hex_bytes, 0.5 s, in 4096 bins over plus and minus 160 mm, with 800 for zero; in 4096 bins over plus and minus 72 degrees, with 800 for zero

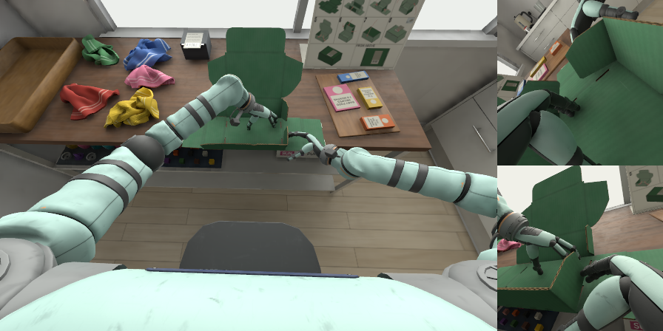R 137 498 295, -88 47 3, 8 8 99, 81, tips 13 -10 103, 18 89 104, 3 90 105. L 46 521 397, 2 100 1, -99 2 -14, 81, tips 13 9 103, 18 -89 104, 3 -90 105. Base. Head 2 55. Camera 1293, -1 91 41, 100 1 0

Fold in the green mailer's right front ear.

8AF6D79E99497E67490008008008007FA7EB8028008008007FF8048008008008002028008008008008008007FE80E804800800800800800
